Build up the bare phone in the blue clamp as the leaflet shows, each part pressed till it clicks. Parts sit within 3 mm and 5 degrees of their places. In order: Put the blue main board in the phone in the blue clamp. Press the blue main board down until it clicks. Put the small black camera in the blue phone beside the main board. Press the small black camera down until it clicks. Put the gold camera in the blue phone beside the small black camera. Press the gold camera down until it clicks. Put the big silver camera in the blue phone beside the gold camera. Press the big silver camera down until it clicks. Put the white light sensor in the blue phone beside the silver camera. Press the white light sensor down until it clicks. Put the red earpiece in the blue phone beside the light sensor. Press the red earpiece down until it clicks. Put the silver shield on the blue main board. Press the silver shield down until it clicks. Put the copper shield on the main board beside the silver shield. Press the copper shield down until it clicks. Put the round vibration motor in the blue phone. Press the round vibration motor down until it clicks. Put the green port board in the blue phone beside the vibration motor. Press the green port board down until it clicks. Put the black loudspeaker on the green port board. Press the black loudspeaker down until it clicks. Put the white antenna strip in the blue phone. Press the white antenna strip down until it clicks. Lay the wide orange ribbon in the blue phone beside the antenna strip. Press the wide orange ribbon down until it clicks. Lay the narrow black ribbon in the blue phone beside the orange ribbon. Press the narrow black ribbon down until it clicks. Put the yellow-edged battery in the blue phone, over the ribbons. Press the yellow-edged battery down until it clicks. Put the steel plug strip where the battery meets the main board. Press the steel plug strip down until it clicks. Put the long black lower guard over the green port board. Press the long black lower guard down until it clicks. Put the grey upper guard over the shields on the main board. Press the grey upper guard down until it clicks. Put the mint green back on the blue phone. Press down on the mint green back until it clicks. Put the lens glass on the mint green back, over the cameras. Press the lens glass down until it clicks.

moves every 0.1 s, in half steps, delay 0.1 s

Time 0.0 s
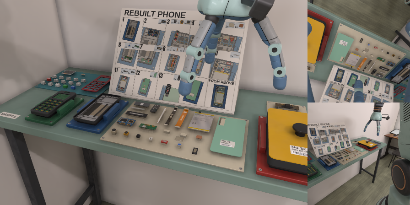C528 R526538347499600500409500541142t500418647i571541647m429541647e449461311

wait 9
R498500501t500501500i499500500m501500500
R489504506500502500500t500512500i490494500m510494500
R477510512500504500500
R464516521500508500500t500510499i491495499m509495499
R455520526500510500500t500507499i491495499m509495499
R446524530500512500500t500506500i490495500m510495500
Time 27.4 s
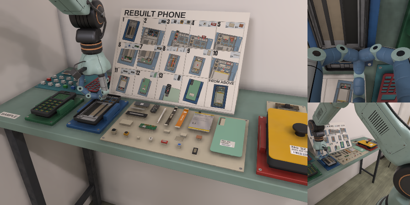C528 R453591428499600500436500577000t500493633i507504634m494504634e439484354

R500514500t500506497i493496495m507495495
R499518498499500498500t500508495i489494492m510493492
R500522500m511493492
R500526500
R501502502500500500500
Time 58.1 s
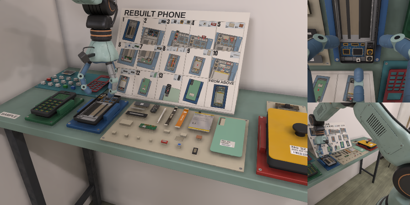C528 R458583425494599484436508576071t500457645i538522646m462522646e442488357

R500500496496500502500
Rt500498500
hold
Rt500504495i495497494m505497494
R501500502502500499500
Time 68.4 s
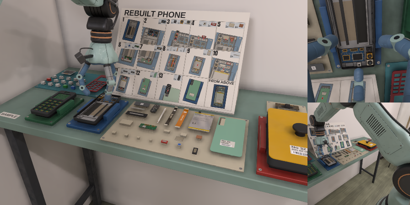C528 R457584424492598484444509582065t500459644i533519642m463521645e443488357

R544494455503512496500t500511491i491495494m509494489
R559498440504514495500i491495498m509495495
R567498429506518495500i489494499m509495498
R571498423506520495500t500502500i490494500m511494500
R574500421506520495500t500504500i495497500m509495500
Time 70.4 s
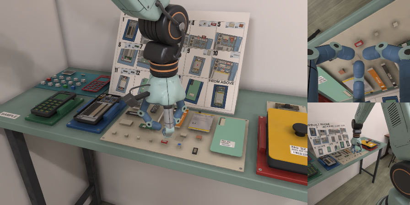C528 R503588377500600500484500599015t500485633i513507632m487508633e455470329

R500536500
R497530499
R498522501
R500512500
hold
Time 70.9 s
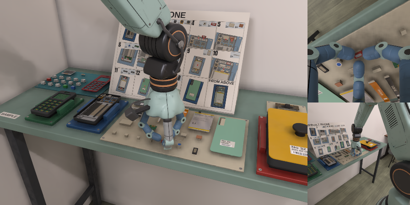C528 R503596377500600500484500599015t500485633i513507632m487508633e458473332

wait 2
Rt500501499i499500499m502499499
Ri498499499
Rt500501500i499500500
Rt500501500i499499500m501499499
hold
Rt500503501i498499501m502499501
Rt500501500i499500500m501499500
Rt500502501i498499501m501499501
Rt500501499i498499499m501499499
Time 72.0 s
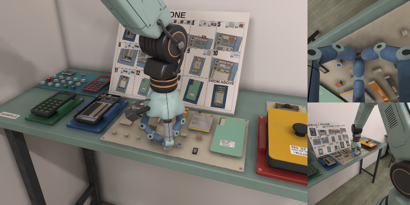C528 R503596377500600500484500599010t500487633i511506632m489506632e458473332

hold
Rt500502499i498499499m502499499
hold
hold
R498486501
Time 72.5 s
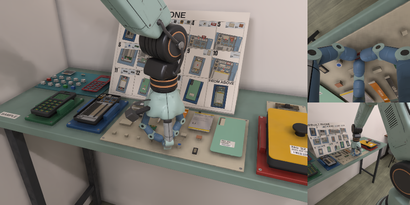C528 R503596377500600500484500599008t500488633i510506632m489507633e458473332

R497470506
R485462523
R470462542
R458476562
R447490577501500502500
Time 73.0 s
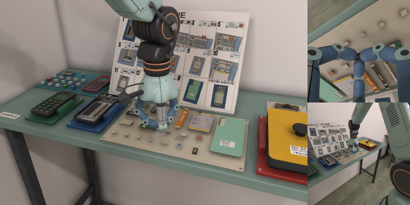C528 R498588384501600500483500599008t500488633i510506632m489507633e454471331

R444498583
R444500583
R444500583
R444500583m502497498
R444500583501498502500
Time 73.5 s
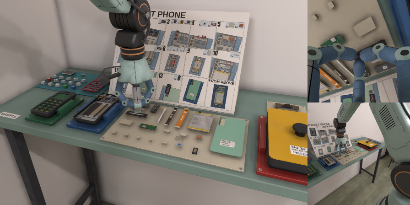C528 R483587406500600500484500599008t500488633i510506632m489507633e450476341

R443500581
R448500574
R453502567
R461508556
R471512544
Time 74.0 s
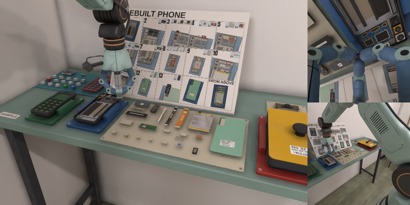C528 R469587427500600500483500599008t500488633i509506632m489507633e446484352

R484516526
R494520510
R498514501
hold
hold
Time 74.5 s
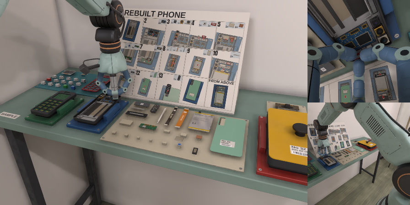C528 R465591432499600500483500598008t500488633i509506632m489507633e445489357

hold
Rt500501499i500501500m501498499
Ri500501500m500499500
Rt500499500i501500500m499501500
Rt500496500i503501500m497502500
Rt500495500i504502500m496502500
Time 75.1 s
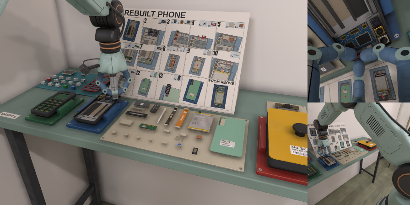C528 R466591431499600500483500598009t500487633i510506632m489507633e445489357

Rm497501500
Rt500499500
Ri502501501
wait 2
R500492500t500488500i510506500m490506500
R500480500498500501500t500482504i520512509m480512509
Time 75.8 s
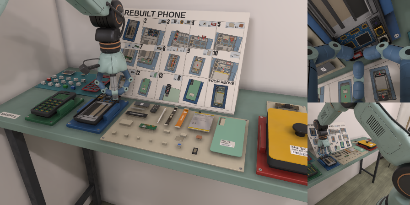C528 R466591431499600500483500598017t500483633i514508633m486508633e445489357

R495468496496500502500t500478511i522512513m477513514
R488464490495500507500t500482513i517509512
R478472480488500515500
R470484473483500520500t500495503
R472494476484500517500
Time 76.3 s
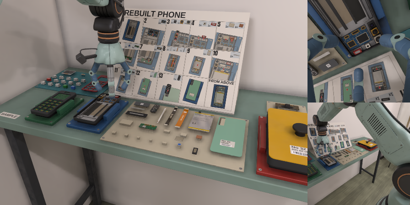C528 R463584429494600495483504598073t500456646i539522646m461522646e445487355

R479498481489500513500
R490500489
hold
R500500500498500501500
hold
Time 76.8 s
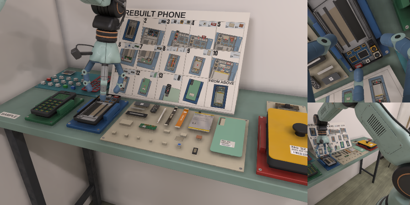C528 R458583424484598487482510598074t500455646i539522647m461522647e445488356

hold
R502498499
hold
R502498499
hold
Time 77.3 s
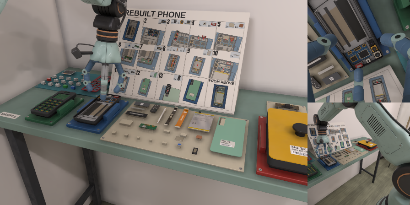C528 R458582424484598486482511598074t500455646i539522647m461522647e445488356

hold
R500508500
R500516500
R500516500
R500512500
hold
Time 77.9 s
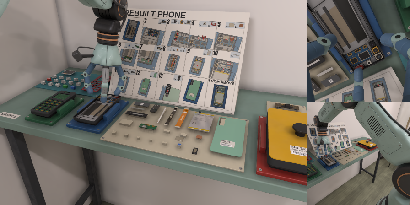C528 R458585424484598486482511598074t500455646i539522647m461522647e446489357

hold
R497502499
R495502498501498502500
R496502497501494502500m500501500
R501502497500492500500
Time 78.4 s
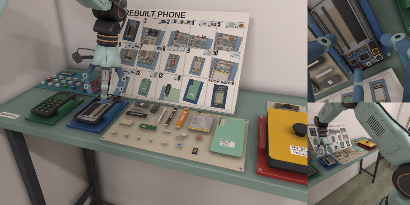C528 R458585424484598486481510598074t500455646i539522647m461522646e445489356

R500502500500494500500
R500500500
hold
R500498500
R500494500
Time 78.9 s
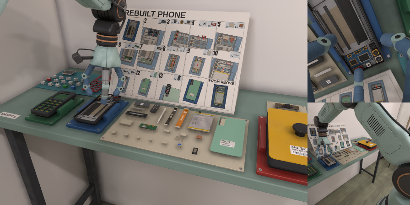C528 R458585424484598486477510597074t500455646i539522647m461523646e445488356

R500492500
R500488500
R500484500
hold
hold
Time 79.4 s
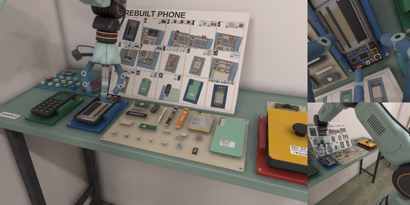C528 R458583424484598486477510597074t500455646i539522647m461523646e445488356

R500500500
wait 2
R500504500
R500510500
R500512500
R500512500
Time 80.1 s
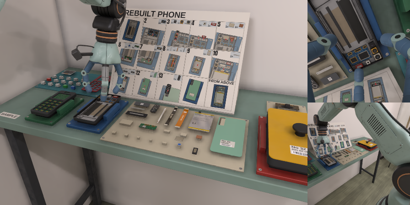C528 R458583424484598486477510597074t500455646i539522647m461523646e445488356

R500512500
R500512500
R500512500
R499514498
R497516499
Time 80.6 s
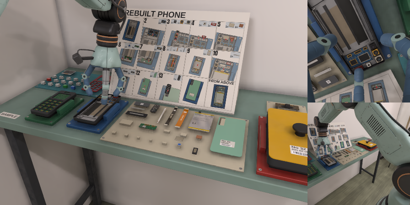C528 R458586424485598487478510597074t500455646i539522647m462522646e445489356

R497518499
R497522499m497501502
R496526497m497502503
R495528496m496503504
R501500502498500501500m495504504
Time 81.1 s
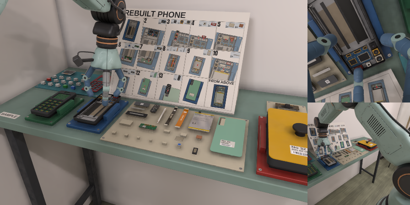C528 R459587424486598489478508597072t500455646i539522647m464520644e445488356

Rm494504505
Rm493504503
Rm493505502
R500508500m493506502
Rm492506501
R500504500
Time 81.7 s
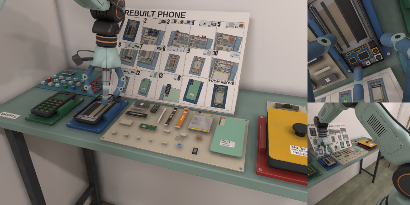C528 R459586425486598489478508597072t500455646i539522647m463520647e445488356

R500492500m491507501
R500484500
hold
R500496500m502499499
Rm505496498
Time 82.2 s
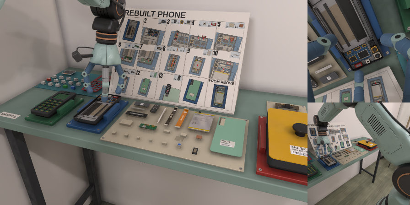C528 R458584424486598488478509597079t500455646i539522647m455527648e445487356

hold
R504496498502500499500m503498499
R508486494504500495500
R515480485507500492500
R525482474511500486500
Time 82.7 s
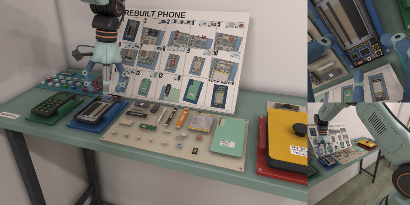C528 R460582424488599490478507597075t500455646i539522647m460523646e445486354

R532486470514500484500
R527490475512500485500
R517494485508500489500
R508498494
hold
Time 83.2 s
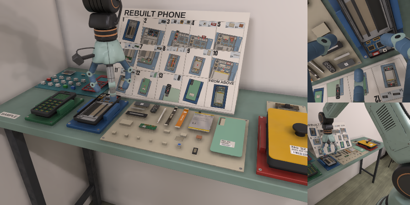C528 R466579418500600500478500598075t500455646i539522647m460523646e443476345

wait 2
Rt500499501i500501500m500500501
Rt500491502i507504501m493504502
Rt500479503i518511502m482510503
Rt500470500i527515500m474515500
Rt500472498i524514498m476514498
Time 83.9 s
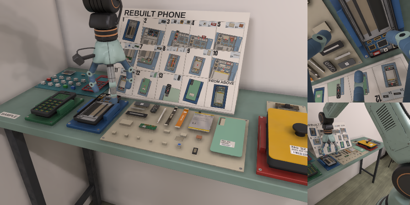C528 R467579418500600500478500598103t500440649i551529649m449530650e443476345

hold
hold
hold
Rt500501500i501501500
R504502498500496500500t500510500i492495500m508495500
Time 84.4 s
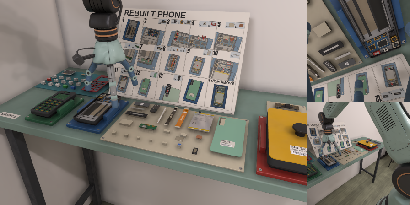C528 R467579418500600500478500598142t500417647i570540647m430541647e443476345

R512502492499488503500t500513500i490494500m510494500
R521502485497482504500t500511499i491495499m509495499
R527502479497476504500t500508499i491495499m508495499
R531504477497472506500t500506500i490494500m509495500
R532502475497470506500t500505500i489494500m510494500
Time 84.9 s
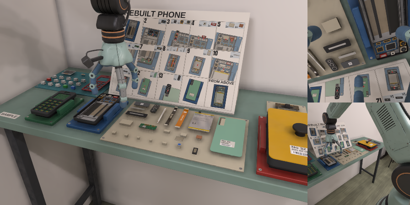C528 R471580414497600498463501593117t500433646i557533646m443533647e445476344

R532502475496470505500t500505500i489494500m510494500
R532502475496470505500t500507500i490494500m510494500
R532504475497470506500t500508500i489494500m510494500
R532504475497472506500t500509500i489494500m510494500
R532502475496472505500t500509500i490494500m510494500
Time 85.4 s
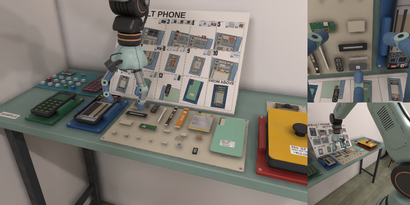C528 R480580407492599493438500578086t500443647i541524647m458524647e450477343

R532502475496470505500t500509500i490494500m511494500
R532502475496470505500t500509500i490494500m511494500
R532502475496470505500t500512500i490494500m511494500
R532502475497470506500t500512500i490494500m511494500
R532502475497472506500t500512500i490494500m511494500
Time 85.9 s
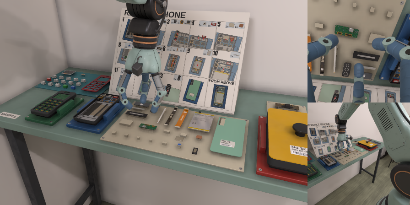C528 R489581400490599487418499558052t500459647i526515647m473515647e454479343

R532504475496472505500t500512500i491495500m510494500
R532504475496470505500t500512500i495497500m505497500
R530502475497470506500t500512500i496498500m504498500
R532502475496470505500t500502499i497498499m504498498
R532502475496472505500t500504498i492495497m508495496
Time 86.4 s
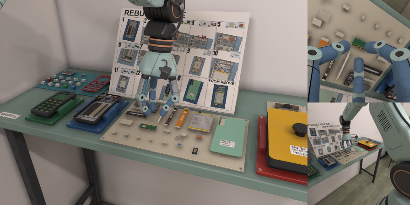C528 R498581393488597481406495533024t500478647i516509647m484510647e459481342

R532504475496472505500t500501499i499499499m501499499
R530504475497470506500t500506499i496498498m504497498
R530502475497470506500t500509498i493496496m507496497
R532502475496470505500t500510496i489494494m511494494
R530504475496472505500t500498502i505503503m495503503
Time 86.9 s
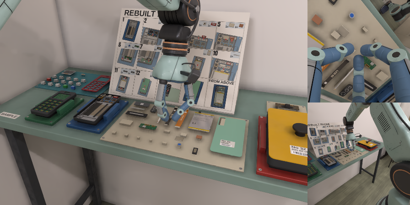C528 R506582385489596474401491506007t500485644i508505643m492504643e463483342

R525506478496476505500t500496503
R519508484497482504500
R510508493498490501500
R504506498
Rm499501500
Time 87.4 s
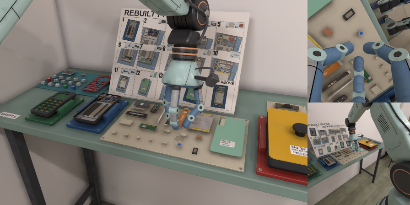C528 R512584381491595470401487489018t500482646i515508647m486508647e465485342

R500500500
hold
R500504500t500498500i502501500m498501500
R500514500
R501526502
R501534502
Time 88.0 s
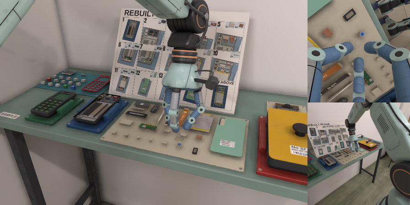C528 R512586381491595470401488489022t500481647i516509647m484509647e466486342

R500534500500502500500
R500528500
R500520500
hold
hold
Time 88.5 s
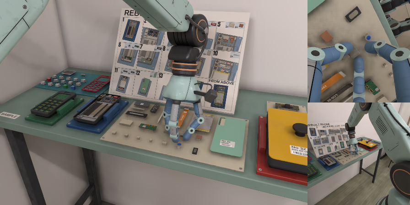C528 R512593381491595470401488490022t500481646i517509647m484510646e468489345

Rt500503500i496498500m502498501
Rt500505500m503498500
Rm503498500
Rt500502499i497498498m502498499
Rt500501499i497498498m502498499
hold
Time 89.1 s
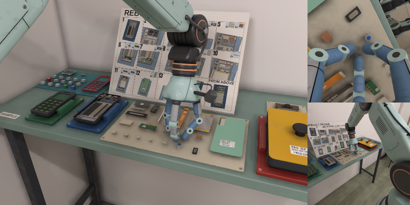C528 R512593381491595470401488490014t500485646i512507646m487508646e468489345

Rt500501500
hold
hold
R500484500
R496468505
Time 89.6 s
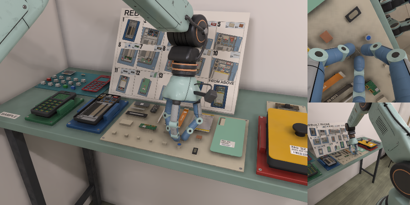C528 R512593381491595470401488490012t500485646i511506645m488508646e468489345

R480456517
R459454535
R442468553
R427488564
R421498570501500502500
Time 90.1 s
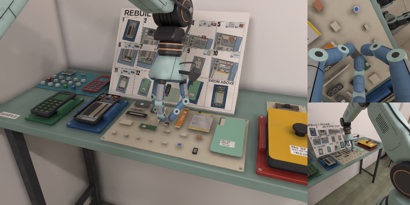C528 R502583390491595470401488490012t500484646i511506645m488508646e462485345

R420500571
R420500571
R420500571
R420500568
R421500570
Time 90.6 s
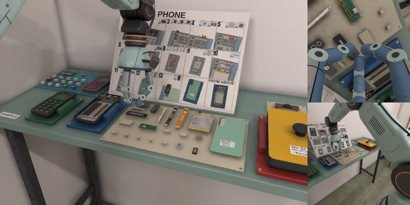C528 R479583410491595470401488490012t500484646i511506645m488508646e454489354

R427502564
R432504560
R444506549
R457512538
R475518522
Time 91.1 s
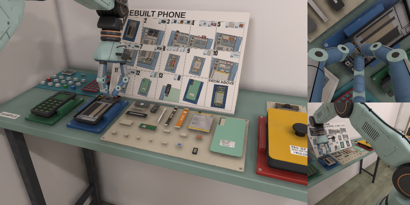C528 R461584425491595470401488490012t500484646i511506645m488508646e446498363

R488522508
R498514501
hold
hold
hold
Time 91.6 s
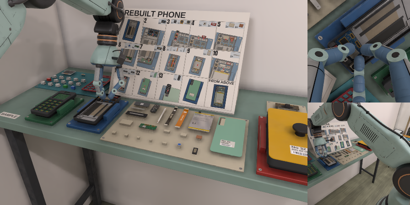C528 R459587427491595470401487490012t500485646i511506645m488508646e445501366

hold
hold
R503500501
hold
hold
hold
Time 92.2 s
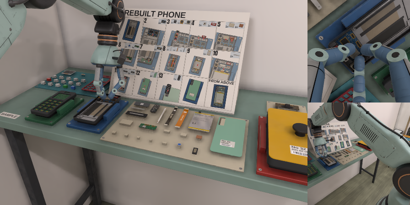C528 R459587428491595470401487490012t500485646i511506645m488508646e445501366

Ri500500501m501498500
Rt500498500i503502501m498499500
Rt500495500i506503501m496501500
Ri506504501m495501500
hold
